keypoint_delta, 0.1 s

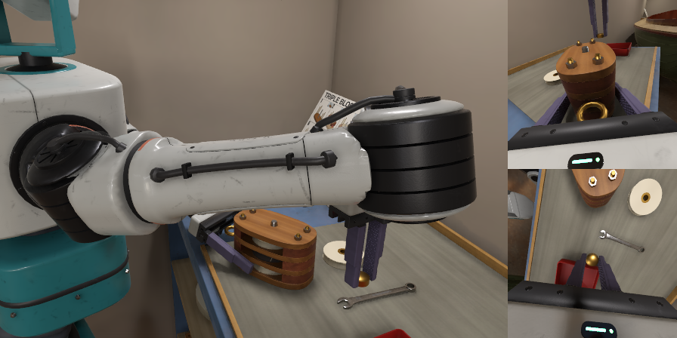R 185 429 583, 0 100 0, 86 0 50, 29. L 24 519 773, 76 31 -57, -60 0 -80, 98. Base. Camera 552, 0 38 93, 100 -1 0

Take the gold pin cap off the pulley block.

R504553496525500516476499483 L500500500506498508494498492
